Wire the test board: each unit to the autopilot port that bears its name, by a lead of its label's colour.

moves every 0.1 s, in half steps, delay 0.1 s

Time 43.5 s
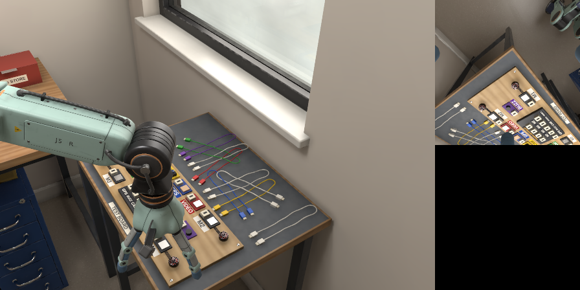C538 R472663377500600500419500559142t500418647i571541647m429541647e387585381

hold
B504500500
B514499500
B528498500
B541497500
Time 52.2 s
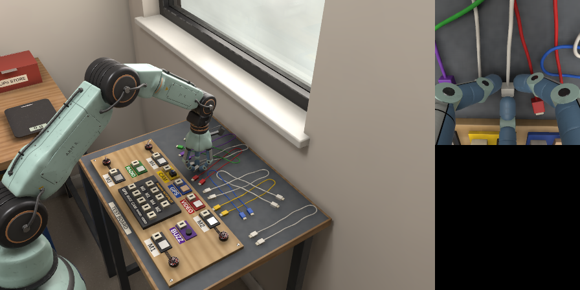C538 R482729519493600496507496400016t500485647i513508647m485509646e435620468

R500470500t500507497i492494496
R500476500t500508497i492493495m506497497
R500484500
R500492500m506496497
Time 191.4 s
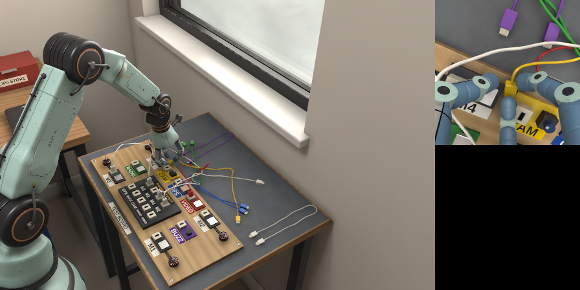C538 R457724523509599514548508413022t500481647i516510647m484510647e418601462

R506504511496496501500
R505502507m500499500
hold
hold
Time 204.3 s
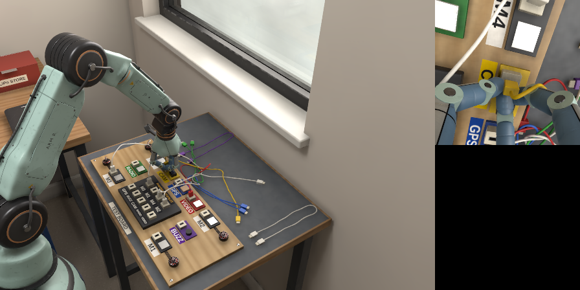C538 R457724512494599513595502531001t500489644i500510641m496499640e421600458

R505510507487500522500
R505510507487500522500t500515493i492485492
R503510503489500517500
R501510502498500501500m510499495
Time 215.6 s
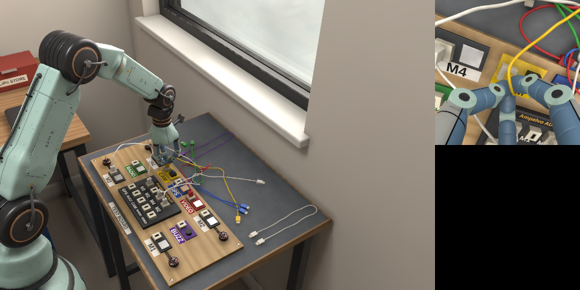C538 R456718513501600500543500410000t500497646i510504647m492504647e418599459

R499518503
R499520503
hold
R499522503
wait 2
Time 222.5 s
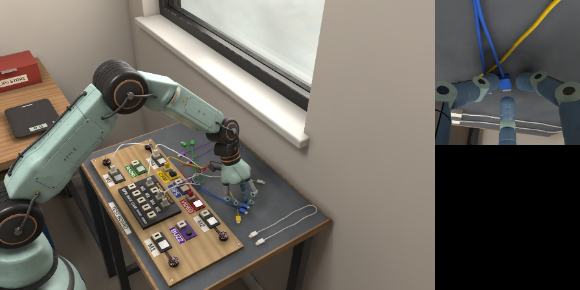C538 R520728475528594480588483544022t500481646i516509646m484509647e444614454

R508502510
hold
R503498501
R499488498
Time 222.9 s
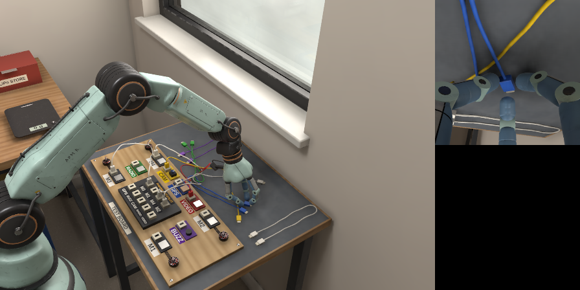C538 R521728477528594480588483544022t500481647i516509646m484509647e445616455

R499480496501500502500
R499484496505504507500
R500494496509510512500
R500498494512514515500
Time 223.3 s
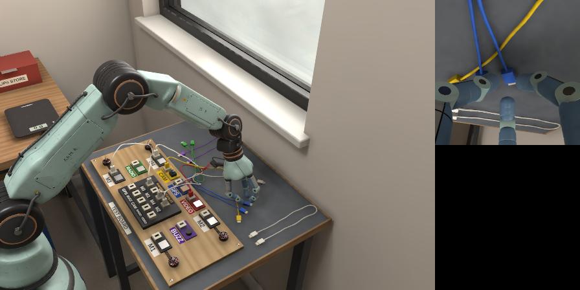C538 R521725477526595481589484543022t500481647i516509646m484509647e444614453

R500500494513516517500
R500498494515516516500
R500498496514516514500
R500498496511512513500
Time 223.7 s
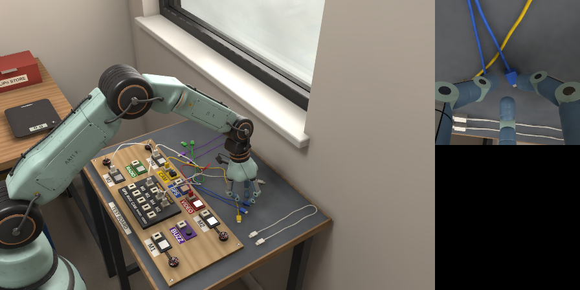C538 R521725476513599489595491531022t500481647i516509646m484509647e447616450

R500500496510508509500
R500500496506506504500
R500500500
hold
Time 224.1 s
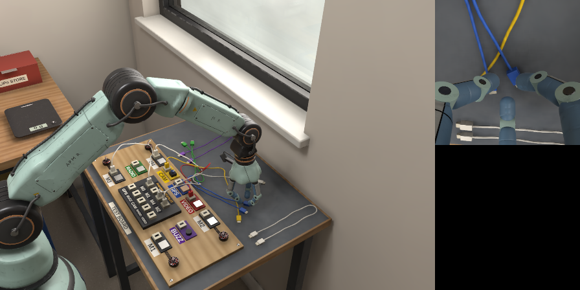C538 R521725475505600495597496523022t500481647i516509646m484509647e449617448

hold
R500502500500486500500
R499504503500472500500
R500506504500468500500
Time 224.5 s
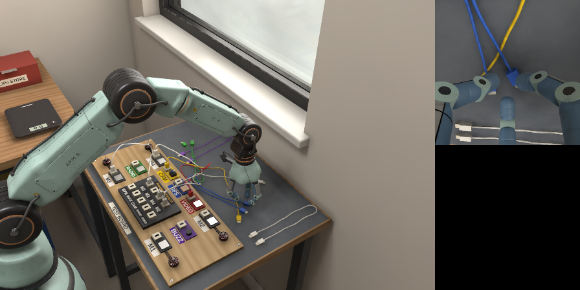C538 R521725475506600495596496527022t500481647i516509646m484509647e449617448

R500506504500468500500
R500506504500468500500
R500504504500468500500
R500506504500470500500
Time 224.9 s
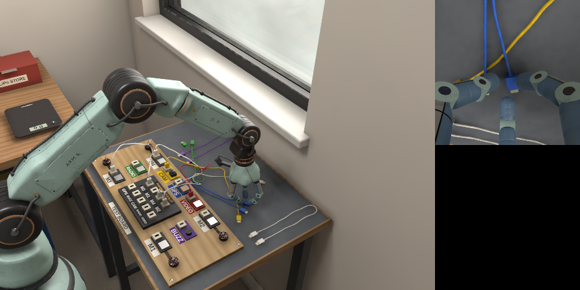C538 R521726476507600497587496550022t500481647i516509646m484509647e449617448

R500506504500472500500
R499510503500482500500
R500512500
R502508499
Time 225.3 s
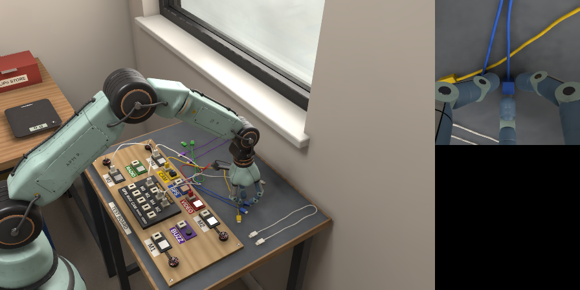C538 R520728477507600498575496566022t500481647i516509646m484509647e450617449

R506504498
R506506498
R504506499
R500506500m499501501
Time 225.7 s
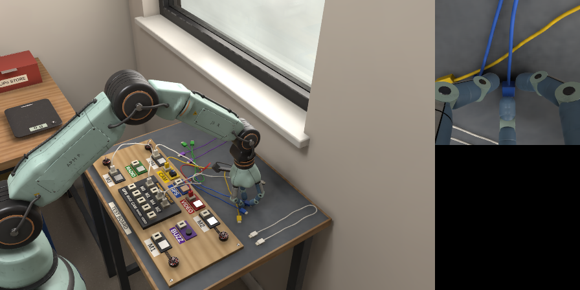C538 R521728477508600498575496566021t500482647i516509646m484509646e450618449

R496508501m499501502
hold
hold
hold
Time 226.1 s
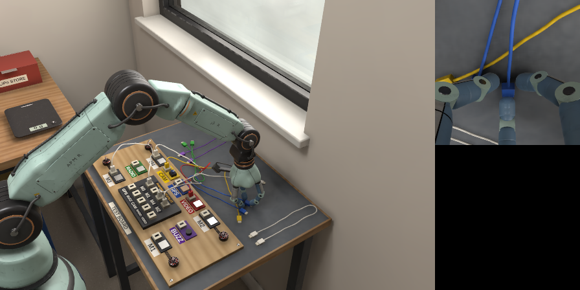C538 R521729477508600498575495566021t500482647i516509646m484509646e450618449

R499508498t500506500i496498500m503499501
R503508497
Rt500506499i496498500m503498500
R499506498t500501500i500500499m503498501
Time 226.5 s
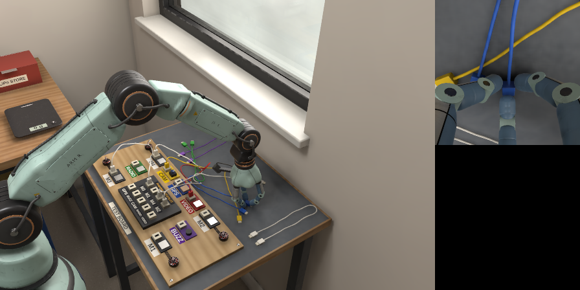C538 R522729476508600498575495566015t500486647i515509647m487508646e450618449

R497498499t500501499i500500499m503498501
R497488499
R500478500m505497500
R500470500m505497500
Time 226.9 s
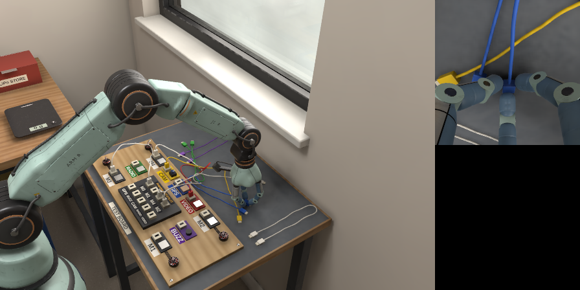C538 R522727476507600498575496566014t500486647i515509647m489506647e450618448

R499476498t500502499i498498499m503498498
R500484500t500507497i492495496m507496495
Rt500511495i487493493m511494492
R500498500t500510495i488493494
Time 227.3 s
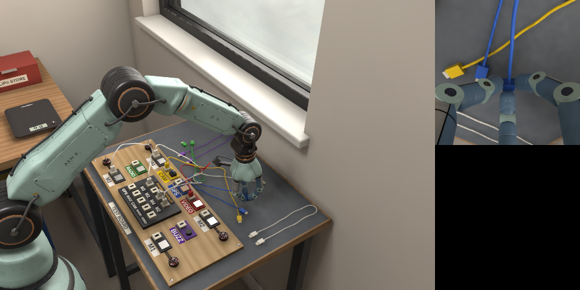C538 R522722476507600498575496566010t500487646i514509646m491505646e449615448

Rt500507497i491494496m508494495
hold
R500498500
R498486501500496500500
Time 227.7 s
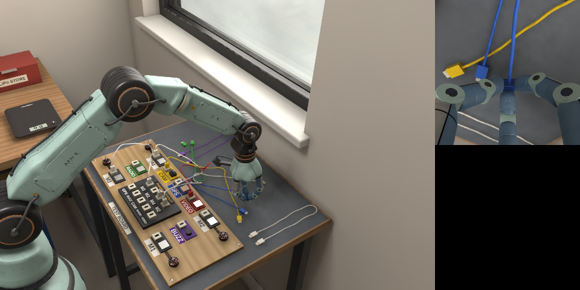C538 R522722476507600498575496566010t500488646i514509646m491505647e449615448

R494474502500492500500
R487466505500476504500
R482462509500458506500
R478462510500448506500
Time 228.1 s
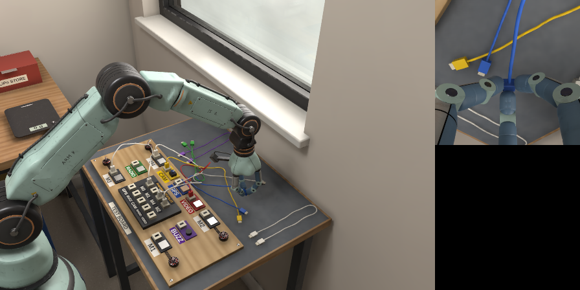C538 R520716477506600499565497576010t500487646i514509646m491505647e447613447

R473464512500446506500
R468468516500446506500t500509495i490492494m510493493
R464472518498444507500m511493493
R462476519498446505500i489491493m511492492
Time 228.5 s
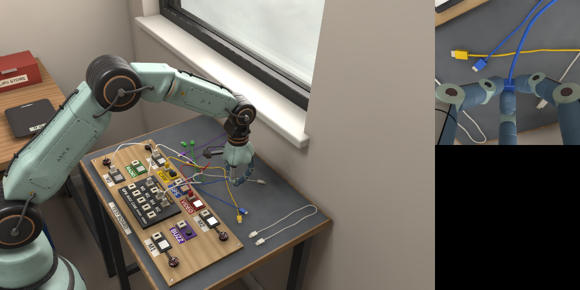C538 R512708481501600500524500597010t500488646i514509646m491505646e441607446

R462478519499446503500
R460482519501446502500
R458484520500446500500
R456488521500446500500t500510495m512492492
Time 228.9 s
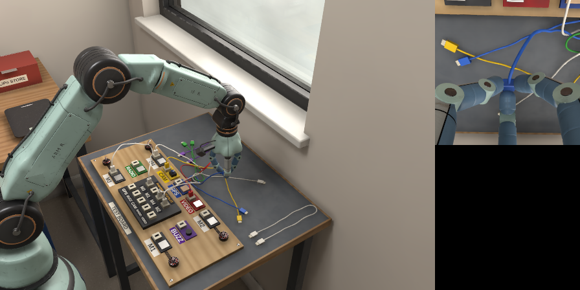C538 R504704484500600500488500599010t500487646i514508646m491505646e437603447

R456490521501446502500
R456492521501446502500
R456494521500446500500
R456496521500446500500
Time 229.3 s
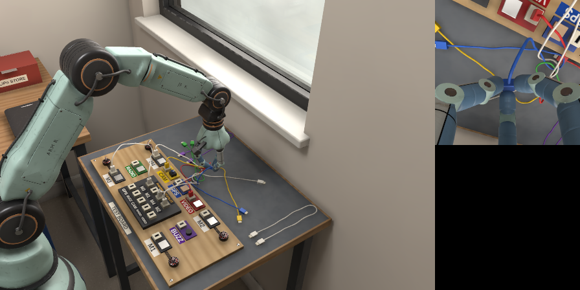C538 R494702489500600500448500586010t500487646i514508646m491505646e431599447

R456500521500446500500
R457502523498446501500
R457504523494446502500
R455508521488446502500
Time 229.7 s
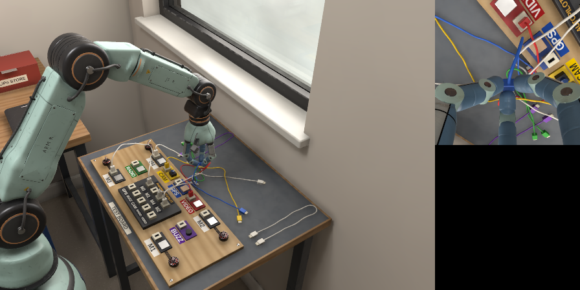C538 R485702493500600499418501557010t500487646i514508646m491505646e425596448

R455510523483446500500
R457512523480446497500
R457516523479446495500
R462518519483452494500
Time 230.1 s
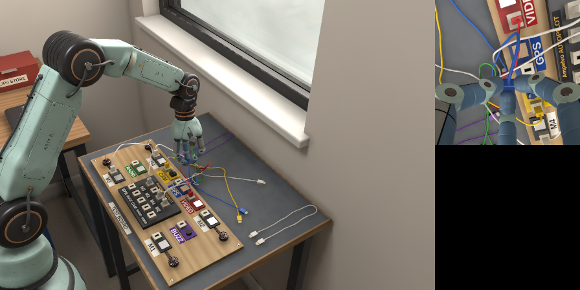C538 R475704498504599486402507518010t500487646i514508646m491505646e422597452

R468520516486460492500
R473518514492476495500
R478516510
R489510504
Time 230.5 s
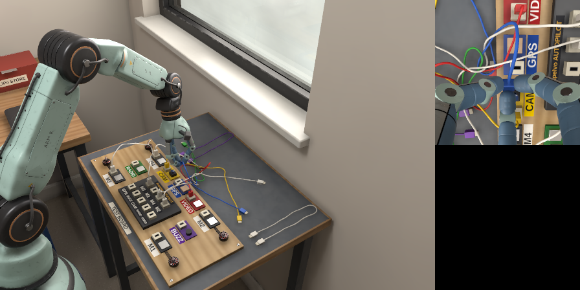C538 R468708501513597479401512493010t500487646i514508646m491505646e418597457

hold
hold
R502506489498500501500
R502516478497500497500t501509496i490491495m510492493
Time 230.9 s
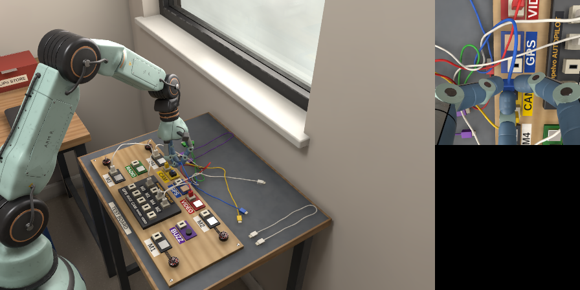C538 R468709501513597479401512493010t500487646i514508646m491505646e418598457

R504530471494500496500i491492495
R504542471492500495500m509492493
R504542482492502496500
R502534493495500498500t501509496m509493494
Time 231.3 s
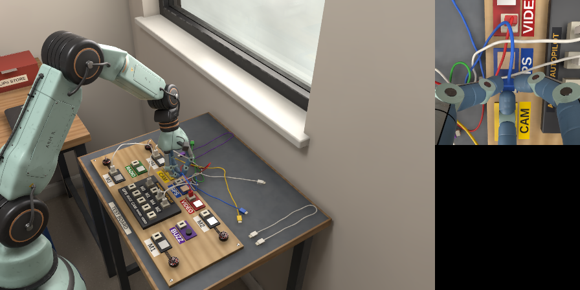C538 R468717495516595474401514492010t500487646i514508646m491505646e419599458

R499524498
R497516499
R500508500
Rt501508496i492491495m504498497
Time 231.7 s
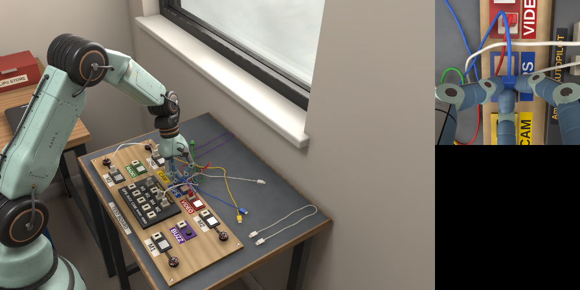C538 R469721494517595473401515492007t500488646i514508646m494502644e421602461

hold
hold
R497502503t501507497i493492496m502499499
R496500506t501506497i494492496m501500500
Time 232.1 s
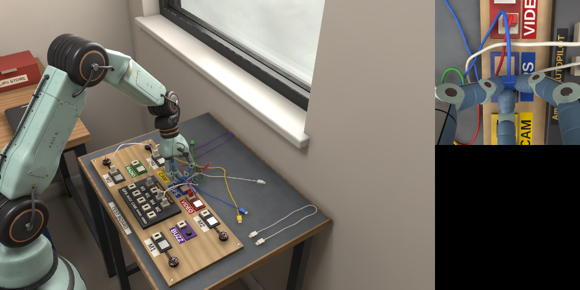C538 R469721494517595473401515492007t500488646i514508646m494502644e421602461

R495502508t501506497m499501500
R495504508t501505498i495493497m499501501
R496504508502498506500i494495497m503499499
R496502506505496509500i493496497
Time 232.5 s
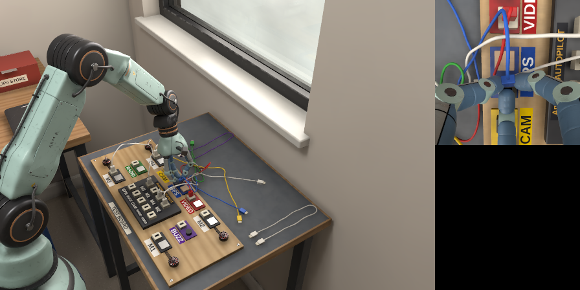C538 R468721496516595473401515492009t500487646i516507646m494503645e420602462

R498500505508494510500
R500500504509494512500i494496497m501500499
R500500504509494512500
R500500504509494512500
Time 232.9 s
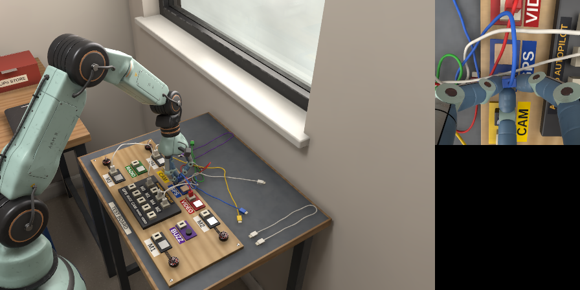C538 R467721497510597479401507488006t500487646i515509646m497502643e421601460

R498500505509494512500t500504499i496495498m499501501
R499498503508494510500t500502499i497496498m498501501
R500498500505496507500
Rt500503498i496496498
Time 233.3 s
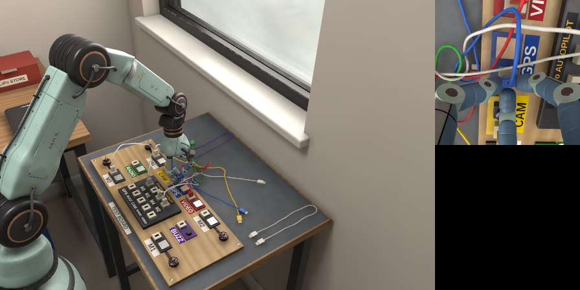C538 R467721498503599485401501484008t500487647i515509646m495503644e422601459

Rt500504498
hold
R500500500500502500500
R499504503501508497500
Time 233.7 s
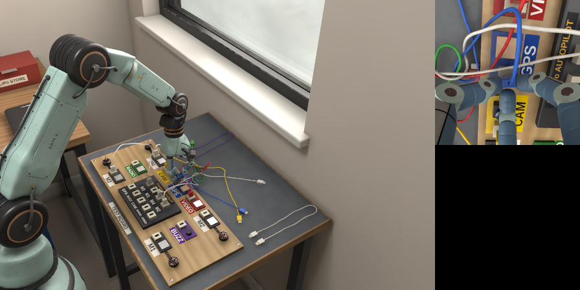C538 R466721498502599485401500484008t500487646i515509646m495503644e423601458

R499506503502514495500
R498504501503510497500
R500502500
hold
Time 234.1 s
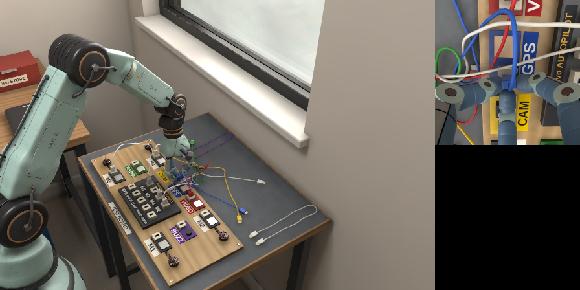C538 R466721498503599486400502491008t500487646i515509646m495503644e422601458

hold
R498502501501502497500t500505498i493494497m502499499
R498502501502504495500t501509496i489491493m507496495
R498502501502506495500t501513494i484488490m512493492
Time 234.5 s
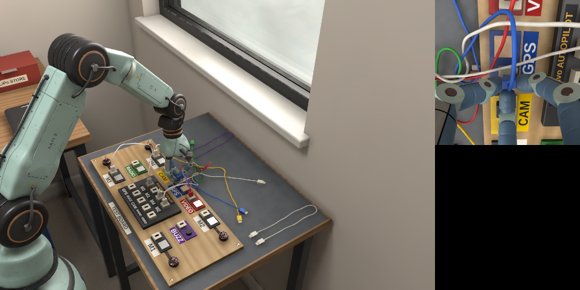C538 R466721498505599487400504492007t500488646i514509646m496503644e422600458

R499502503503506497500
R498506501t501513493m506496496
R500508500500498500500i484487490
R502510499493494509500t501512493
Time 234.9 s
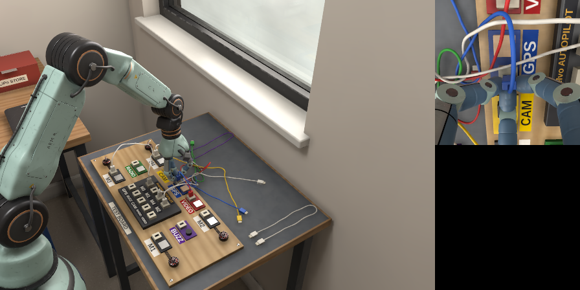C538 R466721498507599488400506495003t500489646i514509645m500500641e421600458

R503512501488492519500
R502512499491494516500
R499512498498496505500t501512494i486487491
R496512495507496491500
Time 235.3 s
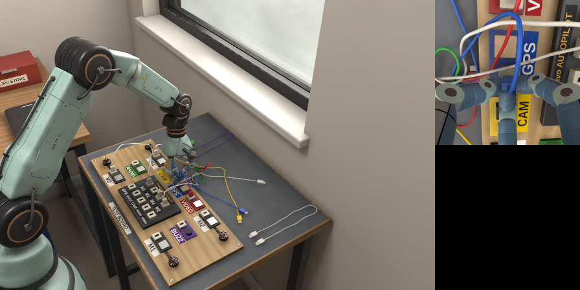C538 R467722499498598482401497490003t500488646i513508645m500500641e424603460

R493512494514496480500
R493514494518496474500
R493514494516496475500
R496514495511498485500t501514493i488487492m506498496
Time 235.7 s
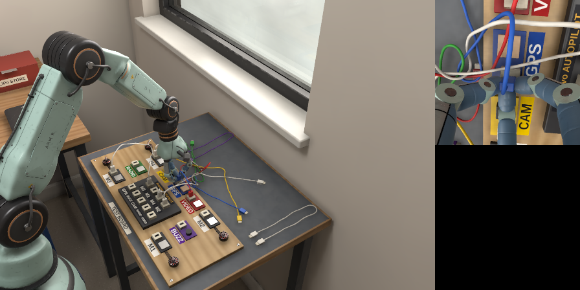C538 R466722498514599493402514488003t500487646i512508644m500499641e420599457

R499514496503500497500
R502514499492500512500
R503514501485500523500t501514493i489487493m505498497
R504514499487500522500
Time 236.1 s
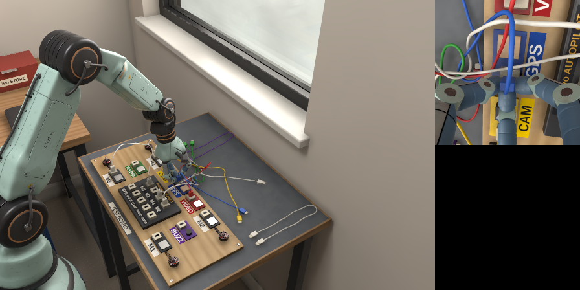C538 R466723498513599492402512487003t500487646i512508644m500499640e419598456

R501514497492500514500
R499512496503500497500
R498512494511500483500
Ri486490492m506497496
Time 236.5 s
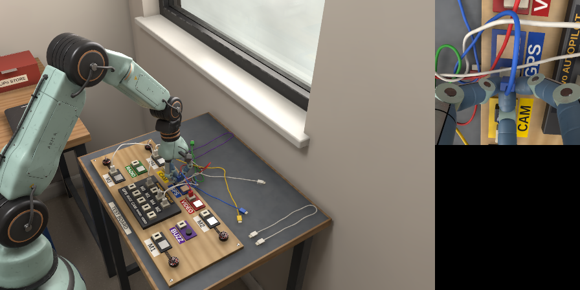C538 R466723498512599491401511487003t500487646i512508644m500500640e420599457

R499512498501500502500
hold
hold
hold
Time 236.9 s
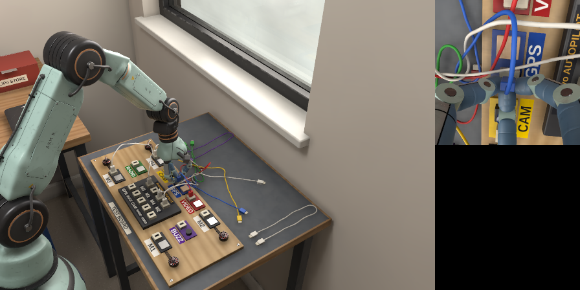C538 R466723498512599491401511487003t500487646i511508644m500499640e420599457

R499510498t500507497i493495497m503498498
R499506498t500501500i499500500m501500500
R499504498t500498500i502501500m498501500
R499502498t500497499i503502500m497502500
R501498497t500498499
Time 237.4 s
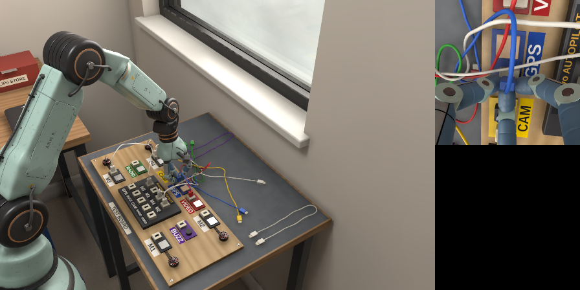C538 R466723498512599491401511487005t500485647i513509644m499500641e420599457

R502492499
R500482500i499499500
R500472500t500499500i498498500m493504502
R499462503i499498501m491505503
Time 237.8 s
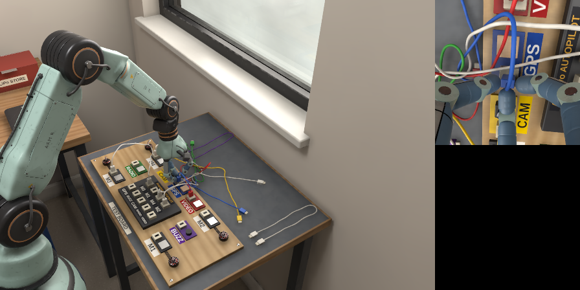C538 R466721498512599492401510487009t500483646i514510644m497501641e420598456

R499454503i500499501m492505503
R504446499501506502500i502500501m494504503
R512442493501514504500i502500501m495503503
R523452487504532505500i502501501
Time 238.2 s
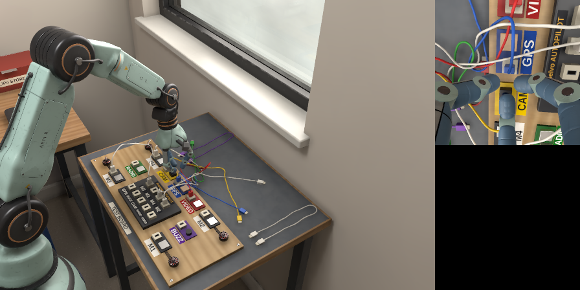C538 R466710498511599492401510491016t500482646i514509645m488507644e416594452

R532468484507548506500m497502501
R537480480509556507500t500499501
R538486477509558507500m499501501
R540492474510558505500
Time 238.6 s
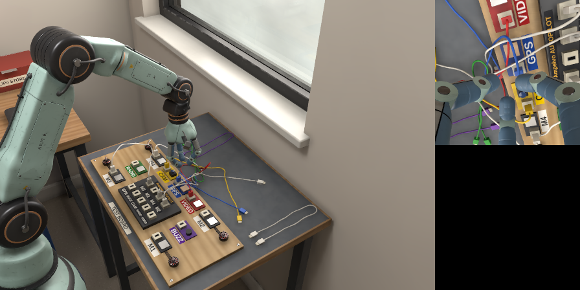C538 R473703494503600495404504527020t500482647i515509646m484509646e418592448

R541496474510558503500
R542498476505558502500
R540500476503556501500
R540502476500558500500
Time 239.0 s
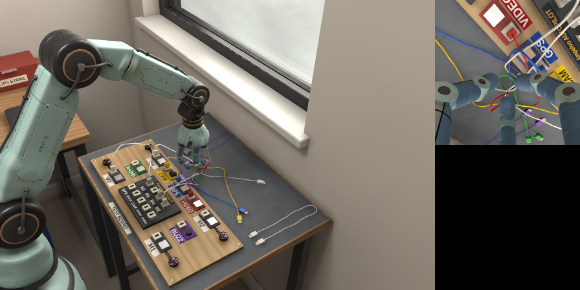C538 R482702489500600500425500566021t500481647i515509646m484509647e422593446

R540502476499558498500
R540504476499556498500
R540504476500556500500
R540504476500558500500
